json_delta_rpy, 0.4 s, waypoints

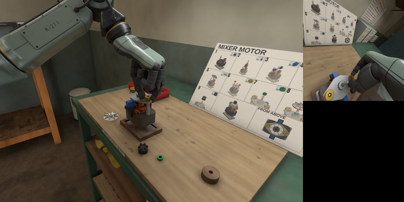R 647 81 157, 0 0 -100, 78 -62 0, 5, tips 20 39 149, 21 73 150, 8 54 75, -13 51 67. Camera 524 -346 350, 27 86 -43, 96 -29 2

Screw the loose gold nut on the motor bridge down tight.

{"arm": {"position": {"x": 0.2, "y": -0.4, "z": 1.1}, "rotation": {"roll": 0.0, "pitch": 0.0, "yaw": 1.6}, "grip": 0.06, "thumb": {"thumb_x": -0.2, "thumb_y": -0.8, "thumb_z": 0.0}, "index": {"index_x": 0.0, "index_y": 1.0, "index_z": 0.0}, "middle": {"middle_x": 0.0, "middle_y": 0.0, "middle_z": -0.1}, "ring": {"ring_x": 0.0, "ring_y": -1.0, "ring_z": 0.0}}}
